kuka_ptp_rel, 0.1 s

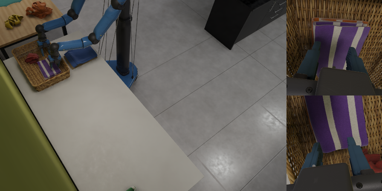R joints -6 30 67 19 -85 -83, 651 -78 932, 18 35 -92, 98 -4 17, 47. L joints -12 31 67 5 -87 97, 649 81 928, 18 -12 -98, 98 -6 19, 49. Torso joints 762. Base. Camera 960 1541 2554, -39 -40 -83, -79 60 8

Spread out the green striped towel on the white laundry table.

R: PTP_REL {A1 -0.06, A2 -0.71, A3 2.24, A4 -0.50, A5 -0.89, A6 2.87}
R: GRIP(49.9)
L: PTP_REL {A1 0.21, A2 -1.40, A3 3.39, A4 -0.10, A5 -0.86, A6 -3.68}
